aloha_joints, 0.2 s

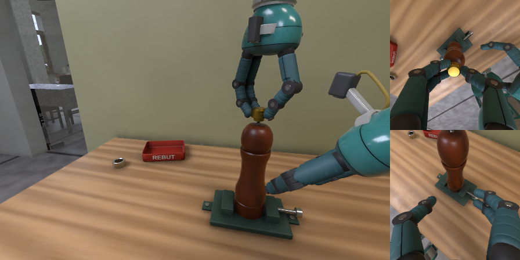R joints 53 46 -47 125 45 -71 122, 455 -34 142, 47 47 -75, 71 -71 0, 71, tips 0 -45 146, 12 43 147, -12 43 147. L joints 95 31 -62 74 87 -100 114, 519 27 225, -1 0 -100, -61 -79 1, 16, tips 0 17 144, 12 -15 146, -12 -17 147. Torso joints 477. Base. Head 20 19. Camera 196 31 293, 89 32 -33, 34 -94 0
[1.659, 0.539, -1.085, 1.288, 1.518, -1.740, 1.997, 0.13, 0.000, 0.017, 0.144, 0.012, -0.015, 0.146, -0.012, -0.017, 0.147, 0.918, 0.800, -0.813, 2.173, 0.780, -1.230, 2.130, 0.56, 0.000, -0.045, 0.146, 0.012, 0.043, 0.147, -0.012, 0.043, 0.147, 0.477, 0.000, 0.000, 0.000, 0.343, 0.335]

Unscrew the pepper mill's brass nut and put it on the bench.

[1.656, 0.528, -1.077, 1.270, 1.509, -1.750, 2.484, 0.01, 0.000, -0.006, 0.133, 0.012, 0.002, 0.138, -0.012, 0.004, 0.138, 0.916, 0.798, -0.815, 2.170, 0.780, -1.228, 2.128, 0.57, 0.000, -0.045, 0.146, 0.012, 0.044, 0.147, -0.012, 0.044, 0.147, 0.478, 0.000, 0.000, 0.000, 0.343, 0.335]
